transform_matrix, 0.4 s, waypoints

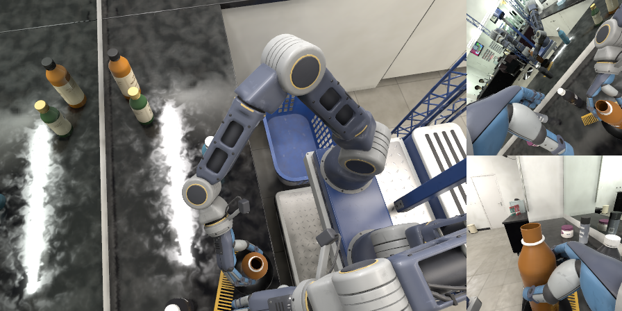R 549 108 191, -71 41 -58, 50 87 0, 49, tips 12 7 104, 17 68 106, 4 69 105, -10 67 102. L 555 180 384, 0 0 -100, -100 0 0, 81, tips 13 10 103, 18 -89 104, 3 -89 105, -11 -90 102. Camera 606 167 992, -7 -39 -92, -98 17 0
right matrix: -0.498 0.499 -0.709 0.549 0.289 0.867 0.407 0.108 0.817 -0.002 -0.576 0.191; gripper: 0.049; thumb: 0.012 0.007 0.104; index: 0.017 0.068 0.106; middle: 0.004 0.069 0.105; ring: -0.010 0.067 0.102
left matrix: 0.001 -1.000 -0.002 0.555 -1.000 -0.001 0.000 0.180 0.000 0.002 -1.000 0.384; gripper: 0.081; thumb: 0.013 0.010 0.103; index: 0.018 -0.089 0.104; middle: 0.003 -0.089 0.105; ring: -0.011 -0.090 0.102

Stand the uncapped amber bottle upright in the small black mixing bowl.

right matrix: -0.503 0.500 -0.705 0.551 0.283 0.866 0.412 0.108 0.817 0.008 -0.577 0.130; gripper: 0.034; thumb: 0.016 0.040 0.097; index: 0.017 0.049 0.102; middle: 0.003 0.058 0.103; ring: -0.010 0.063 0.102
left matrix: 0.001 -1.000 -0.001 0.555 -1.000 -0.001 0.000 0.180 0.000 0.001 -1.000 0.384
